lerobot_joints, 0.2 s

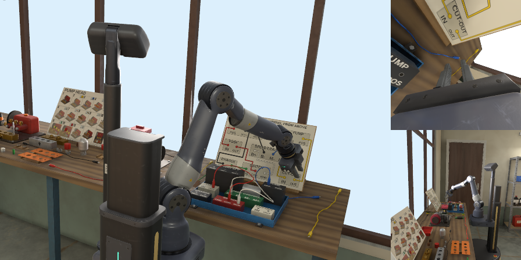R joints 37 28 85 12 29 -118, 543 -330 126, 57 -30 -77, 75 -19 63, 25. Torso joints 364. Base. Camera -979 -548 674, 88 40 -26, 43 -90 7
{"j1.pos": 36.5, "j2.pos": 28.0, "j3.pos": 84.5, "j4.pos": 12.1, "j5.pos": 28.5, "j6.pos": -118.0, "grip.pos": 23, "t1.pos": 363.8, "forward.pos": 0.0, "left.pos": 0.0, "turn_left.pos": 0.0}

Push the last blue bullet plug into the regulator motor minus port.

{"j1.pos": 34.1, "j2.pos": 33.9, "j3.pos": 79.1, "j4.pos": -4.0, "j5.pos": 26.1, "j6.pos": -120.0, "grip.pos": 23, "t1.pos": 363.8, "forward.pos": 0.2, "left.pos": -0.1, "turn_left.pos": 0.0}
